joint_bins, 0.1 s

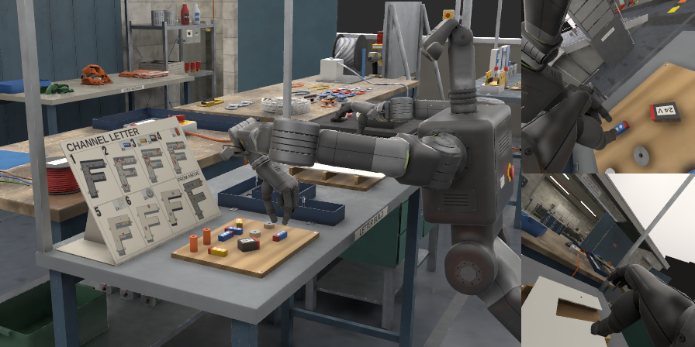R joints 68 88 -56 136 19 -70 80, 490 -395 159, 60 -22 -77, 72 -26 64, 86, tips 15 -4 124, 21 98 125, 4 97 125, -12 98 122, -28 98 106. L joints 114 46 -110 94 126 -113 -140, 395 278 52, -5 0 -100, 99 -14 -5, 6, tips 15 -32 124, 15 -62 126, 6 -43 74, -10 -40 66, -22 -39 59. Torso joints 210. Base. Camera -293 1635 566, 46 -85 -25, -88 -48 1

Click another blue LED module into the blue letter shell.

127 128 127 128 127 128 129 230 128 128 128 128 128 128 128 128 128 128 128 128 128 128 128 127 127 126 127 128 130 129 22 128 130 128 127 126 128 128 128 128 128 128 128 128 128 128 129 128 128 128
